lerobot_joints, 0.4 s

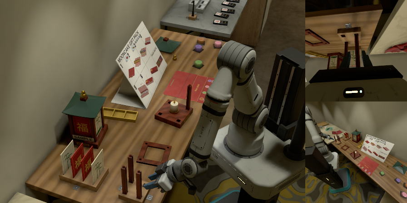R joints -16 24 134 -84 43 147, 506 -31 132, 39 -60 -70, 83 56 -2, 34. Torso joints 513. Base. Camera 1015 732 1242, -44 -65 -62, -83 56 1
{"j1.pos": -15.9, "j2.pos": 24.4, "j3.pos": 133.5, "j4.pos": -84.2, "j5.pos": 43.4, "j6.pos": 147.1, "grip.pos": 31, "t1.pos": 513.1, "forward.pos": 0.0, "left.pos": 0.0, "turn_left.pos": 0.0}

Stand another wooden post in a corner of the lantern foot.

{"j1.pos": -14.5, "j2.pos": 26.7, "j3.pos": 132.7, "j4.pos": -87.4, "j5.pos": 42.5, "j6.pos": 149.1, "grip.pos": 31, "t1.pos": 513.2, "forward.pos": -0.1, "left.pos": 0.0, "turn_left.pos": 0.0}
